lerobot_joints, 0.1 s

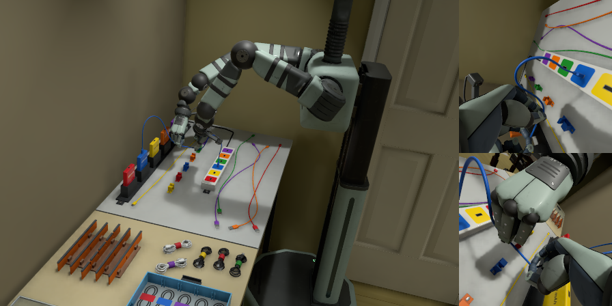R joints 94 5 49 59 15 -32 -93, 568 34 95, -1 1 -100, 12 99 0, 0, tips 15 34 91, 16 44 91, 5 38 53, -8 36 47. L joints 116 -10 -6 96 -46 1 -88, 500 40 103, 33 -4 -94, 13 99 0, 0, tips 13 -35 105, 15 -42 105, 5 -37 53, -9 -35 48. Torso joints 769. Base. Camera 252 1654 945, 7 -88 -46, -99 -12 10
{"right_j1.pos": 94.5, "right_j2.pos": 4.9, "right_j3.pos": 49.2, "right_j4.pos": 59.3, "right_j5.pos": 14.5, "right_j6.pos": -32.5, "right_j7.pos": -92.8, "right_grip.pos": 0, "right_thumb_x.pos": 14.8, "right_thumb_y.pos": 33.7, "right_thumb_z.pos": 90.7, "right_index_x.pos": 15.9, "right_index_y.pos": 44.2, "right_index_z.pos": 91.5, "right_middle_x.pos": 5.4, "right_middle_y.pos": 38.1, "right_middle_z.pos": 52.7, "right_ring_x.pos": -8.3, "right_ring_y.pos": 36.0, "right_ring_z.pos": 46.9, "left_j1.pos": 116.4, "left_j2.pos": -9.8, "left_j3.pos": -5.9, "left_j4.pos": 96.4, "left_j5.pos": -46.5, "left_j6.pos": 1.3, "left_j7.pos": -88.1, "left_grip.pos": 0, "left_thumb_x.pos": 12.7, "left_thumb_y.pos": -34.8, "left_thumb_z.pos": 104.9, "left_index_x.pos": 15.0, "left_index_y.pos": -42.0, "left_index_z.pos": 105.3, "left_middle_x.pos": 5.1, "left_middle_y.pos": -37.4, "left_middle_z.pos": 53.2, "left_ring_x.pos": -8.5, "left_ring_y.pos": -34.9, "left_ring_z.pos": 48.0, "t1.pos": 769.4, "forward.pos": 0.0, "left.pos": 0.0, "turn_left.pos": 0.0}

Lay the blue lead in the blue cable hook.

{"right_j1.pos": 90.0, "right_j2.pos": 3.2, "right_j3.pos": 47.6, "right_j4.pos": 54.8, "right_j5.pos": 12.3, "right_j6.pos": -32.3, "right_j7.pos": -93.9, "right_grip.pos": 0, "right_thumb_x.pos": 15.5, "right_thumb_y.pos": 40.1, "right_thumb_z.pos": 87.0, "right_index_x.pos": 16.7, "right_index_y.pos": 38.2, "right_index_z.pos": 87.8, "right_middle_x.pos": 5.4, "right_middle_y.pos": 37.3, "right_middle_z.pos": 53.4, "right_ring_x.pos": -8.3, "right_ring_y.pos": 36.0, "right_ring_z.pos": 46.9, "left_j1.pos": 111.2, "left_j2.pos": -9.6, "left_j3.pos": -6.0, "left_j4.pos": 93.5, "left_j5.pos": -45.7, "left_j6.pos": 3.0, "left_j7.pos": -89.4, "left_grip.pos": 0, "left_thumb_x.pos": 14.0, "left_thumb_y.pos": -47.8, "left_thumb_z.pos": 99.8, "left_index_x.pos": 16.7, "left_index_y.pos": -29.6, "left_index_z.pos": 100.0, "left_middle_x.pos": 5.1, "left_middle_y.pos": -37.9, "left_middle_z.pos": 52.8, "left_ring_x.pos": -8.5, "left_ring_y.pos": -35.8, "left_ring_z.pos": 47.1, "t1.pos": 769.4, "forward.pos": -0.1, "left.pos": 0.0, "turn_left.pos": 0.0}
